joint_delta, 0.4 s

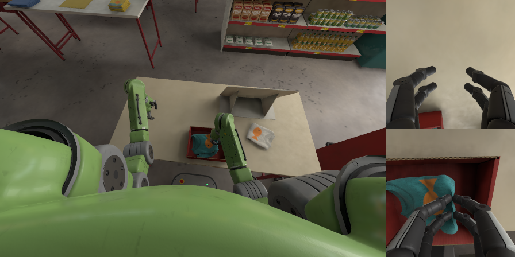R joints -17 -35 62 68 139 117 -113, 383 -109 74, 0 -2 -100, 2 -100 2, 0, tips 20 -5 147, 18 10 147, -18 11 146, -18 -4 147. L joints 18 -8 50 64 45 -124 -157, 507 325 135, 10 0 -99, 99 -4 10, 57, tips 18 37 146, 18 -36 147, -18 -36 147, -18 37 147. Torso joints 822. Base. Camera 93 8 847, 42 5 -91, 11 -99 0

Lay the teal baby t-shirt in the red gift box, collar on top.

R457538467448419479552500t499519490i500473486m500476489r500525485 L500500500500500500500501t500500500i500500500m500500500r500500500 B500500500
